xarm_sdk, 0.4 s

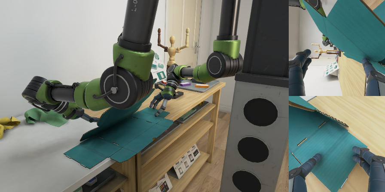R 393 -231 22, 43 38 -82, 73 -68 7, 77, tips 0 -48 145, 12 46 146, -12 46 146. L 426 97 150, -27 -95 -12, 4 11 -99, 126, tips 0 72 146, 12 -72 147, -12 -72 147. Base. Camera -161 576 436, 58 -75 -32, -79 -61 -1
right.set_servo_cartesian([393.5, -230.7, 21.9, 175.4, -35.0, 49.7])
right.set_gripper_position(518)
right.move_thumb(0.0, -47.7, 145.0)
right.move_index(11.5, 46.2, 146.4)
right.move_middle(-11.5, 46.5, 145.8)
left.set_servo_cartesian([426.4, 97.0, 150.4, -96.9, 0.3, 163.9])
left.set_gripper_position(850)
left.move_thumb(0.0, 72.1, 146.2)
left.move_index(11.5, -71.7, 146.5)
left.move_middle(-11.5, -71.7, 146.5)
base.move(0.0, 0.0, 0.0)

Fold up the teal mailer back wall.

right.set_servo_cartesian([393.3, -229.7, 11.1, 175.3, -34.6, 49.7])
right.set_gripper_position(504)
right.move_thumb(0.0, -45.9, 147.1)
right.move_index(11.5, 46.5, 146.6)
right.move_middle(-11.5, 45.2, 148.0)
left.set_servo_cartesian([419.0, 48.7, 111.2, -104.2, -0.3, 156.3])
left.move_thumb(0.0, 73.4, 145.1)
left.move_index(11.5, -72.1, 146.1)
left.move_middle(-11.5, -72.1, 146.1)
base.move(-0.1, -0.2, 0.0)
